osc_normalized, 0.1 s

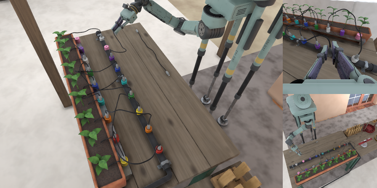R 677 -295 144, 84 34 -41, 38 -92 1, 11. Base. Camera 974 733 841, -26 -57 -78, -91 41 0

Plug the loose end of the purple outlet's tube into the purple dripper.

[0.000, 0.000, 0.000, 0.000, 0.000, 0.000, 1.00, 0.000, 0.000, 0.000]
